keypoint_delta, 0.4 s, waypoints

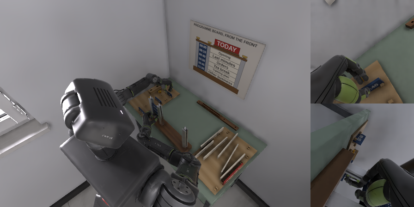R -97 851 674, 72 22 66, -67 0 74, 0, tips 15 37 124, 16 56 126, 6 44 74, -10 40 66, -22 39 60. L -6 885 934, 7 100 5, -80 8 -60, 13, tips 15 -33 124, 24 -61 125, 6 -61 125, -10 -40 66, -21 -39 60. Base. Camera 939, -9 73 67, 99 12 0

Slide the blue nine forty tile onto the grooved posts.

R500500500504500497498500504t499500500i500500500m500500500r500499500l500500500 L501522500503501503496501498t500500500i500500499m500500500l500500500 B500500500
